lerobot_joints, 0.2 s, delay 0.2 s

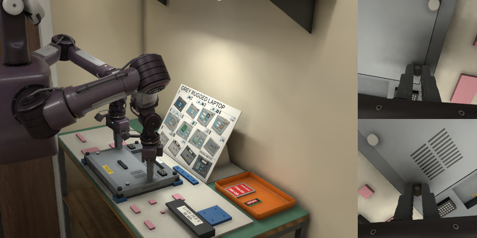R joints 112 17 -127 104 -56 13 -156, 445 -68 847, 0 0 -100, 48 88 0, 12. L joints 104 49 -117 114 -72 1 164, 425 213 848, 0 0 -100, -20 98 0, 11. Torso joints 683. Base. Camera -70 -1274 1564, 43 83 -36, 89 -46 1
{"right_j1.pos": 112.2, "right_j2.pos": 16.7, "right_j3.pos": -127.4, "right_j4.pos": 104.3, "right_j5.pos": -55.5, "right_j6.pos": 13.5, "right_j7.pos": -156.4, "right_grip.pos": 11, "left_j1.pos": 103.6, "left_j2.pos": 49.4, "left_j3.pos": -116.7, "left_j4.pos": 114.1, "left_j5.pos": -71.6, "left_j6.pos": 1.1, "left_j7.pos": 164.3, "left_grip.pos": 10, "t1.pos": 682.8, "forward.pos": 0.0, "left.pos": 0.0, "turn_left.pos": 0.0}

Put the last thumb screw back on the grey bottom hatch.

{"right_j1.pos": 111.5, "right_j2.pos": 16.5, "right_j3.pos": -127.7, "right_j4.pos": 103.8, "right_j5.pos": -55.1, "right_j6.pos": 13.0, "right_j7.pos": -156.7, "right_grip.pos": 0, "left_j1.pos": 102.8, "left_j2.pos": 49.2, "left_j3.pos": -116.9, "left_j4.pos": 113.7, "left_j5.pos": -70.9, "left_j6.pos": 0.4, "left_j7.pos": 164.0, "left_grip.pos": 0, "t1.pos": 682.7, "forward.pos": 0.0, "left.pos": -0.1, "turn_left.pos": 0.0}
